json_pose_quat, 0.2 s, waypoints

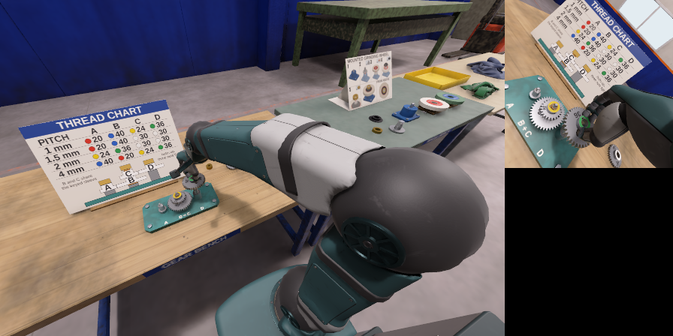R 476 165 999, 0 0 -100, 94 34 0, 20, tips 15 30 124, 22 66 125, 5 65 124. Base. Camera 16 142 1446, 66 -27 -70, -38 -93 0
{"arm": {"position": [0.476, 0.165, 0.999], "rotation": [0.003, 0.574, 0.819, 0.000], "gripper": 0.020, "thumb": [0.015, 0.030, 0.124], "index": [0.022, 0.066, 0.125], "middle": [0.005, 0.065, 0.124]}, "base": [0.000, 0.000, 0.000]}

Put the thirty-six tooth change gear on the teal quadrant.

{"arm": {"position": [0.474, 0.170, 0.991], "rotation": [0.000, 0.571, 0.821, 0.001], "gripper": 0.005, "thumb": [0.018, 0.052, 0.116], "index": [0.020, 0.049, 0.120], "middle": [0.004, 0.061, 0.123]}}
